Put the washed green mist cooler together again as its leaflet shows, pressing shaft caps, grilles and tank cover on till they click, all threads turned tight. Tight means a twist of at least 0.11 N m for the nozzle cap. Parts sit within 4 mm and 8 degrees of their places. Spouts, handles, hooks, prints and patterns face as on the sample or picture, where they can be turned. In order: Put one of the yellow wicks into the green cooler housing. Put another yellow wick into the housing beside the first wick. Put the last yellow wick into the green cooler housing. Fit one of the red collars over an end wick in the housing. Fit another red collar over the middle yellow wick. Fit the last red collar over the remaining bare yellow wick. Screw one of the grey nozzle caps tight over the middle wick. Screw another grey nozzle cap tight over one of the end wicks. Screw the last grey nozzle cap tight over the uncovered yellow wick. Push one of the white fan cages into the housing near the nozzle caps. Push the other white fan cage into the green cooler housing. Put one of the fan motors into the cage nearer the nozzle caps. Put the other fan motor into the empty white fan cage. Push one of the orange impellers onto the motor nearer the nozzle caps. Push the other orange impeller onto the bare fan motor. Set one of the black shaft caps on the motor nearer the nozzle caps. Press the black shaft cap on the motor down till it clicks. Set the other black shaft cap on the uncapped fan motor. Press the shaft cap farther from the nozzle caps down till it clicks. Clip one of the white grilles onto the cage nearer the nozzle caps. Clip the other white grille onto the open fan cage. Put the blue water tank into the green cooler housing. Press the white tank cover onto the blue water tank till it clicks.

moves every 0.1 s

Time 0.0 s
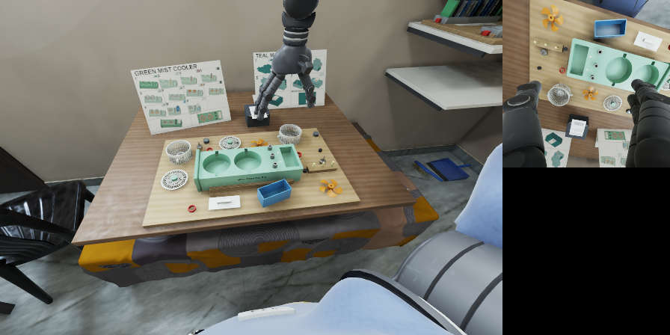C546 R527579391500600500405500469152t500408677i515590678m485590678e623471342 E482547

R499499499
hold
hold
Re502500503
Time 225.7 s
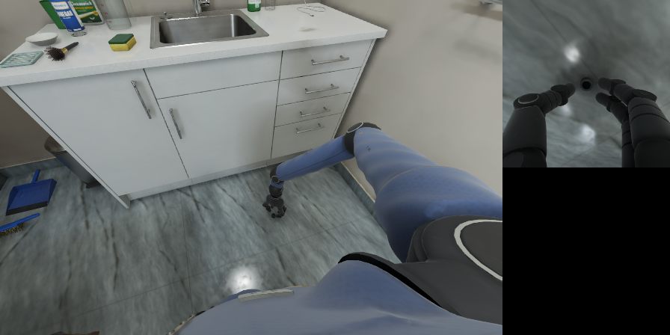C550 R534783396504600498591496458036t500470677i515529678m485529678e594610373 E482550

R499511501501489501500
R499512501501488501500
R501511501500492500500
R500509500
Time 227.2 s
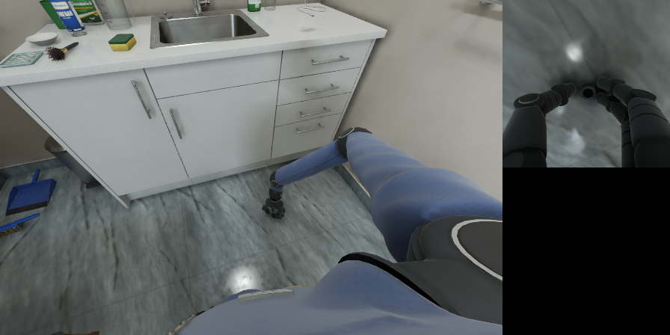C550 R534791396503600499596497471035t500470676i515528678m485528678e590614373 E482550

R500498499t500505500i500495500m500495500
Rt500506500i500495500m500495500
Rt500506500i500495500m500495500
Rt500506500i500495500m500495500
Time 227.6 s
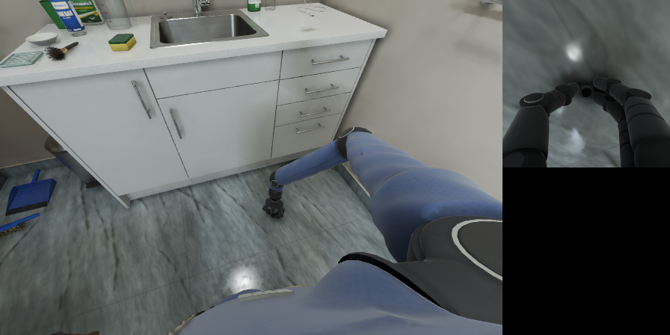C550 R534791396503600499596497471022t500477677i515521678m485522678e589614373 E482550

R500497499502500499500t500501500i500495500m500499500
R500495499504500498500t500500499i500495500
R499493498507500496500i500495500
R498493497509500494500i500495500m500499499
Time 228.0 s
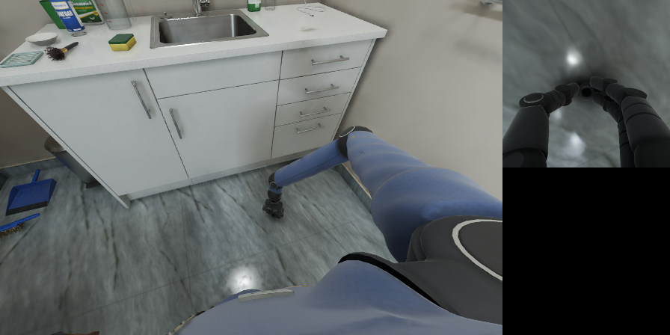C550 R534789396507600506595495471019t500476677i515515678m485522679e590613373 E482550

R497494496511500492500i500495500e494509497
R497494496513500491500i500495500e496514494
R498495495515500490500i500494500e490516494
R497496495516500490500t500503499i500498499m500498499
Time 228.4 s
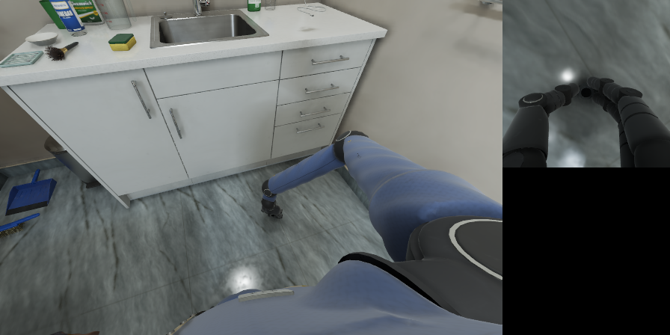C550 R533787395520595525594489469017t500476677i515510679m485522678e587617372 E482550

R497498495516500490500t500508498i500497498m500494499
R497499495516500490500t500512496i500494496m500491497
R496499496517500489500t500512496i500493497m500491497
R496499495517500489500t500511496i500493497m500489496
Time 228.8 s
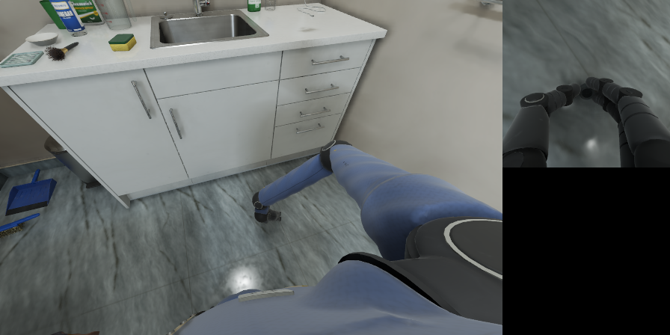C550 R532787393531584544592484466013t500479676i515508677m485521678e577626369 E482550

R496500495517500489500
R497500495517500489500i500496498
R496501494517500489500i500496499
R496501495517500489500
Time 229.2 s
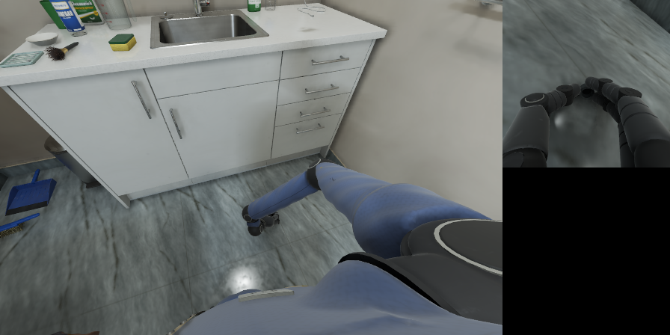C549 R531787392544564564589478461013t500479676i515507677m485521678e566641360 E482550

R497501495516500490500
R497501495515500491500e482539462
R498502495514500491500e487536463
R500502495513500491500e485530467
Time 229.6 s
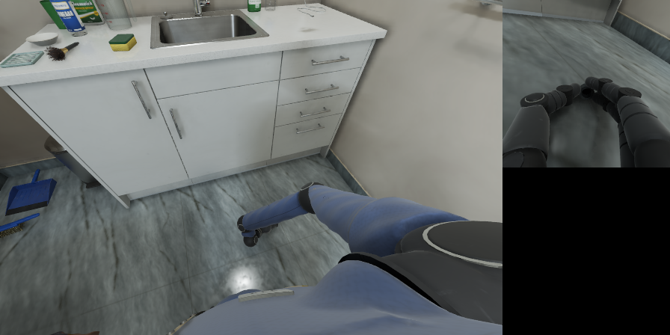C549 R530787390551544574586475455013t500479676i515507677m485521678e559657345 E482550

R499502496512499492500e480523473
R499501497512499493500
R499501497510499495500
R499501498507500496500
